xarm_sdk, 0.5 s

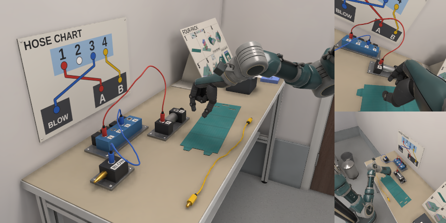R 465 -173 109, 19 7 -98, 85 -51 13, 15, tips 15 25 124, 16 68 125, 6 43 74, -10 40 66, -21 39 60. Base. Camera 329 630 488, 26 -87 -43, -96 -28 0
arm.set_servo_cartesian([465.4, -173.2, 109.4, 172.2, -9.0, 60.5])
arm.set_gripper_position(135)
arm.move_thumb(15.0, 25.3, 124.4)
arm.move_index(15.6, 67.6, 125.4)
arm.move_middle(5.7, 43.3, 74.2)
arm.move_ring(-9.8, 40.0, 66.4)
arm.move_little(-21.0, 39.2, 59.9)
base.move(0.0, 0.0, 0.0)

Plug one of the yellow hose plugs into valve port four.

arm.set_servo_cartesian([420.4, -210.1, 99.7, 175.4, 7.9, 65.1])
arm.set_gripper_position(131)
arm.move_thumb(15.1, 25.2, 124.4)
arm.move_index(15.4, 67.9, 125.3)
arm.move_middle(5.6, 43.3, 74.2)
arm.move_ring(-9.9, 40.0, 65.8)
arm.move_little(-20.7, 39.2, 60.0)
base.move(0.1, 0.0, 0.0)
